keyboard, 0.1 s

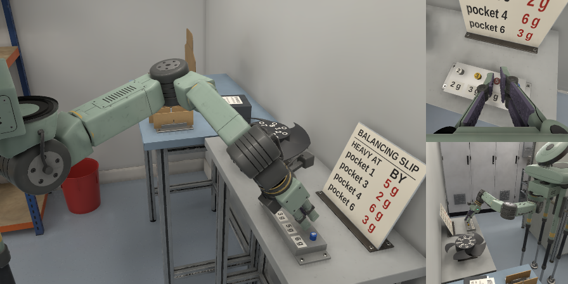R 200 484 609, 52 79 31, 51 0 -86, 12. Camera 535, 1 45 89, 100 -1 0

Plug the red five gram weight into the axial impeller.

> r5 x12
